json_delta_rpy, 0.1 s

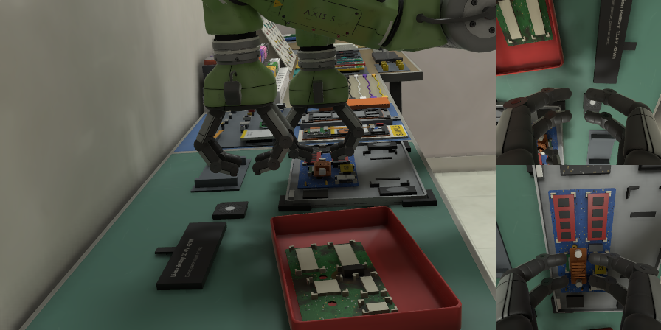R 424 76 34, 0 0 -100, -100 2 0, 28, tips 19 -22 131, 18 22 131, -18 22 131, -18 -22 130. L 522 261 76, 0 -1 -100, 100 -1 0, 18, tips 18 17 131, 18 -17 130, -18 -17 130, -18 17 130. Base. Camera 419 1044 324, 12 -95 -29, -99 -10 -8

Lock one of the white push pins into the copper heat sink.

{"right": {"position": {"x": 0.3, "y": -0.4, "z": -3.6}, "rotation": {"roll": -0.9, "pitch": 0.1, "yaw": 0.1}}, "left": {"position": {"x": 2.2, "y": 2.0, "z": 0.2}, "rotation": {"roll": 0.2, "pitch": 0.0, "yaw": 0.0}}}
